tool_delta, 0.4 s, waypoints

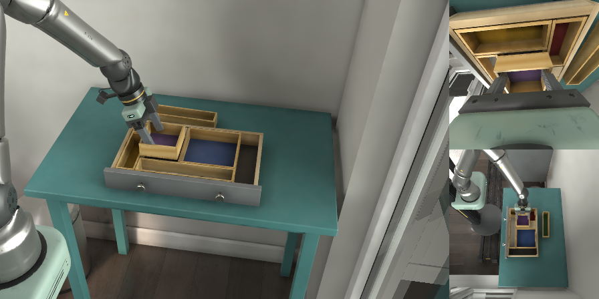R -154 797 1004, 38 92 -5, 13 0 99, 73. Camera 884, 2 64 77, 100 -4 0

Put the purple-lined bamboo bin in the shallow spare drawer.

R510500521500500500507
